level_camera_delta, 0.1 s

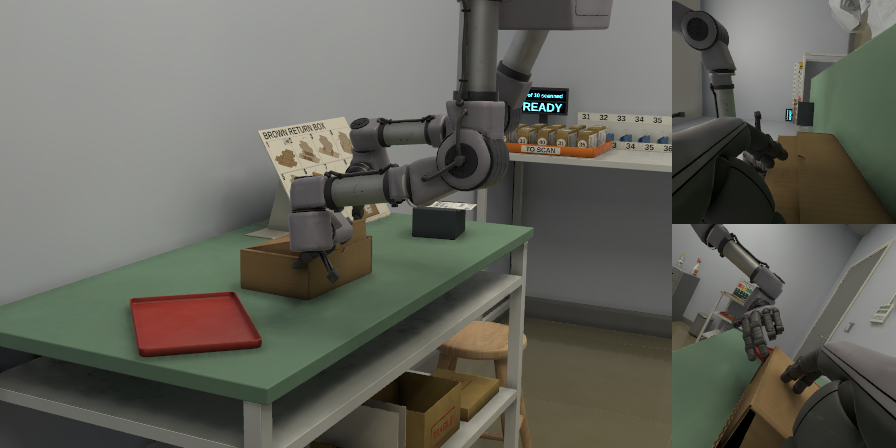R 17 430 1994, -13 89 -45, -50 -45 -74, 96, tips 15 -12 123, 26 103 125, 5 101 126, -12 41 60, -27 39 55. L -28 436 1836, -35 55 76, -71 37 -60, 96, tips 13 13 123, 25 -101 126, 5 -104 125, -11 -41 63, -27 -38 58. Base. Camera 1379, 0 21 98, 100 0 0

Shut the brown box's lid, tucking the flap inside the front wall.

R500507494510494493487t500505502i500499500m500501500r500501499l500500499 L502499497502507498492t503497501i500498499m500499500r500500502l500501502 B500500500
